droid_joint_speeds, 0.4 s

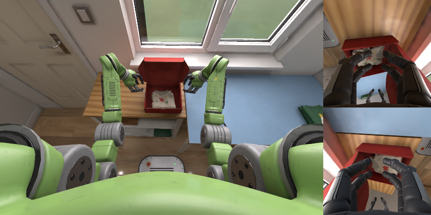R joints 7 -9 64 61 157 127 -46, 567 -164 176, 26 33 -91, -96 2 -26, 24, tips 18 -20 147, 18 20 146, -18 20 147, -18 -20 146. L joints 4 -5 60 62 155 129 -47, 571 141 179, 23 -34 -91, 97 -2 25, 24, tips 19 20 147, 18 -20 147, -18 -20 147, -18 20 147. Torso joints 711. Base. Head 0 62. Camera 98 0 779, 47 0 -88, 0 -100 0

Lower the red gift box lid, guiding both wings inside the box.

[0.07, 0.07, 0.02, -0.07, -0.02, 0.06, -0.09, 0.81, 0.000, 0.000, 0.000, 0.000, 0.000, 0.000, 0.000, 0.000, 0.000, 0.000, 0.000, 0.000, 0.07, 0.05, 0.02, -0.06, -0.02, 0.06, -0.10, 0.81, 0.000, 0.000, 0.000, 0.000, 0.000, 0.000, 0.000, 0.000, 0.000, 0.000, 0.000, 0.000, 0.000, 0.000, 0.000, 0.000, 0.00, 0.00]
